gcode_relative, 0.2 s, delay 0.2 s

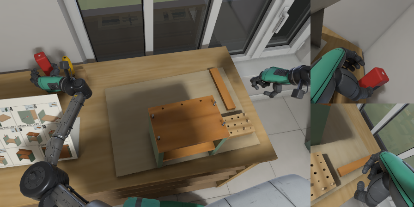R 570 -197 188, -1 0 -100, 60 80 0, 10, tips 17 29 106, 18 65 108, 7 43 74, -10 41 66, -21 39 59. L 585 666 204, 81 54 -24, 55 -83 0, 54, tips 15 -12 124, 21 -81 126, 4 -82 126, -13 -82 122, -28 -84 110. Base. Camera 78 174 880, 50 4 -87, 9 -100 1

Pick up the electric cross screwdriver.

T1 G91 G1 X0.0 Y0.0 Z0.0 A0.0 B0.0 C0.0 S9.7
T2 G91 G1 X14.0 Y8.6 Z-5.4 A0.0 B0.0 C0.0 S54.0
